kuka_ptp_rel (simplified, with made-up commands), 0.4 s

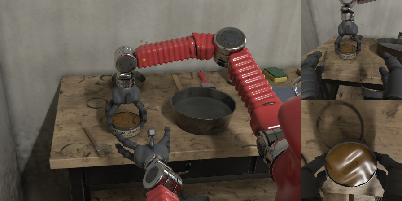R joints 0 116 0 89 -63 80 -8, 450 -591 32, 0 0 -100, -99 -13 0, 88, tips 19 -55 147, 18 50 146, -18 51 147, -18 -53 146. L joints 90 -8 -86 90 -144 19 -46, 414 -398 96, 8 -99 -14, -100 -9 0, 126, tips 18 74 147, 18 -74 147, -18 -74 147, -18 74 146. Torso joints 278. Camera 531 543 758, -13 -86 -49, -99 13 2

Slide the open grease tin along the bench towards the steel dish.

R: PTP_REL {A1 0.02, A2 -0.01, A3 -0.06, A4 0.16, A5 -0.03, A6 -0.10, A7 0.11}
R: GRIP(93.7)
R: SET_thumb({thumb_x 0.4, thumb_y -39.2, thumb_z 3.8})
R: SET_index({index_x 0.0, index_y 56.3, index_z 14.8})
R: SET_middle({middle_x 0.0, middle_y 56.8, middle_z 14.2})
R: SET_ring({ring_x 0.0, ring_y -60.1, ring_z 15.2})
